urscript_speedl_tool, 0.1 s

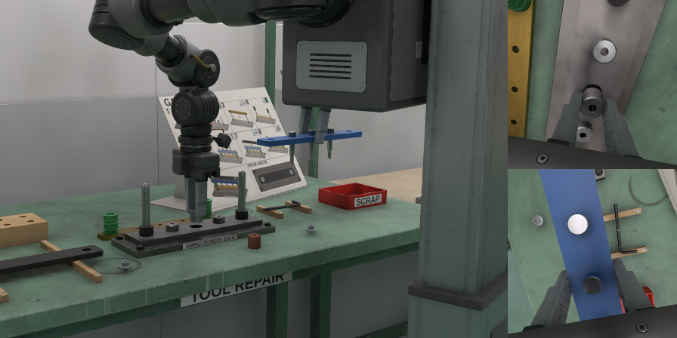R 132 246 1674, -14 98 -10, -60 0 80, 46. L -115 369 1491, 0 100 0, 59 0 -81, 25. Base. Camera 1293, 0 19 98, 100 -1 0

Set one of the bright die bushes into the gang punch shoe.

speedl(in_tool([0.000, 0.000, 0.000, 0.00, 0.00, 0.00]), a=5) # right
rq_move(172) # right
speedl(in_tool([0.000, 0.000, 0.000, 0.00, 0.00, 0.00]), a=5) # left
rq_move(255) # left
set_base([0.000, 0.000, 0.00])
